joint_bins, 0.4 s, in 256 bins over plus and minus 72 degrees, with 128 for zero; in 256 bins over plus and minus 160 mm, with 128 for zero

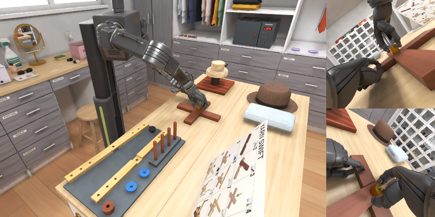R joints 86 34 -126 103 29 -50 100, 517 -133 45, -2 -1 -100, 100 7 -2, 36, tips 12 14 104, 20 63 105, 5 63 105, -8 34 52, -18 33 48. L joints 16 17 -54 88 -20 -25 55, 505 -38 -2, 38 -32 -87, -80 36 -49, 0, tips 28 -66 79, 23 -92 102, 4 -33 54, -8 -32 49, -18 -32 46. Torso joints 840. Base. Camera 499 -1090 629, -16 83 -54, 98 18 -1

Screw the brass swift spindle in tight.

135 128 117 116 152 176 65 114 128 128 128 128 128 128 128 128 128 128 127 130 128 128 129 128 127 128 127 127 129 128 0 128 128 128 128 128 128 128 128 128 128 128 128 128 128 128 131 128 128 128
